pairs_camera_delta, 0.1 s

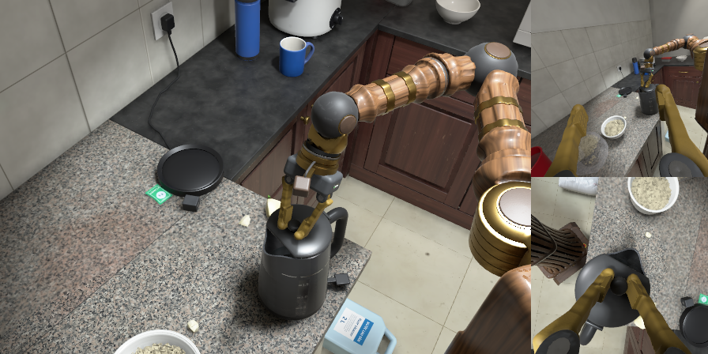R 49 84 865, -28 86 44, -79 -46 41, 18. L 18 292 345, -19 -67 71, 98 -14 14, 100. Camera 921, 2 -68 -73

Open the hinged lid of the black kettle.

R: position x=+3 y=-8 z=-4 rotation rx=-4.0 ry=-4.3 rz=+3.9 grip=-3 | L: position x=+0 y=+0 z=+0 rotation rx=+0.0 ry=-0.1 rz=+0.0
